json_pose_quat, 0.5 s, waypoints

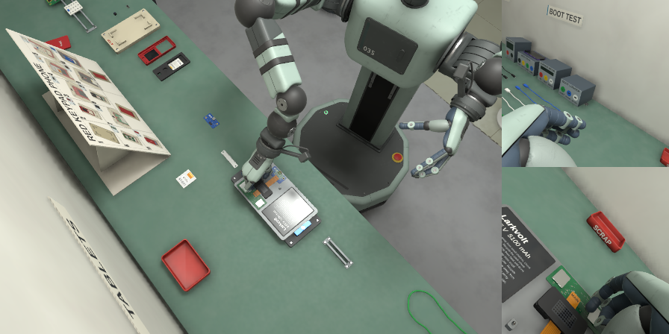R 573 -67 872, 2 8 -100, 98 -18 0, 20, tips 13 17 90, 14 62 92, 5 36 62, -9 33 55. L 417 194 1158, 59 -64 -48, -69 -72 11, 81, tips 13 10 103, 18 -89 104, 3 -89 105, -11 -90 102. Base. Camera 884 181 1911, -30 -26 -92, -62 79 -2
{"right": {"position": [0.573, -0.067, 0.872], "rotation": [0.023, -0.768, -0.639, -0.031], "gripper": 0.020, "thumb": [0.013, 0.017, 0.090], "index": [0.014, 0.062, 0.092], "middle": [0.005, 0.036, 0.062], "ring": [-0.009, 0.033, 0.055]}, "left": {"position": [0.417, 0.194, 1.158], "rotation": [0.234, 0.809, -0.295, 0.452], "gripper": 0.081, "thumb": [0.013, 0.010, 0.103], "index": [0.018, -0.089, 0.104], "middle": [0.003, -0.089, 0.105], "ring": [-0.011, -0.090, 0.102]}, "base": [0.000, 0.000, 0.000]}

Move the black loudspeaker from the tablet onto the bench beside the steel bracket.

{"right": {"position": [0.574, -0.068, 0.862], "index": [0.013, 0.061, 0.091]}}
